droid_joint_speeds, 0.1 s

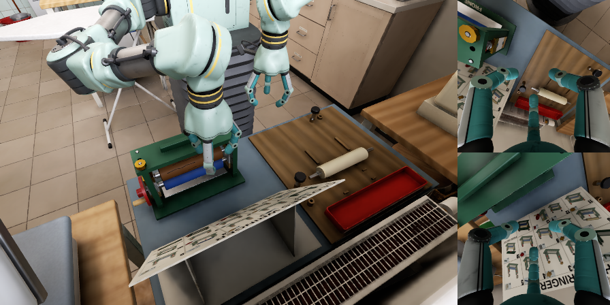R joints 86 32 -71 83 -145 134 148, 567 -197 978, 0 1 -100, 84 54 0, 57, tips 0 -37 147, 32 18 146, -32 18 146. L joints 112 16 -108 107 -98 87 -151, 434 21 977, 0 0 -100, -86 51 0, 57, tips 0 37 146, 32 -18 146, -32 -18 147. Torso joints 335. Base. Camera 890 -298 1369, -61 26 -75, 42 91 -2

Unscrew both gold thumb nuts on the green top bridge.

[0.00, -0.01, 0.00, 0.00, 0.00, 0.00, 0.00, 0.60, 0.000, 0.000, 0.000, 0.000, 0.000, 0.000, 0.000, 0.000, 0.000, 0.00, 0.01, 0.00, 0.01, 0.00, 0.00, 0.00, 0.60, 0.000, 0.000, 0.000, 0.000, 0.000, 0.000, 0.000, 0.000, 0.000, 0.000, 0.000, 0.000, -0.53]
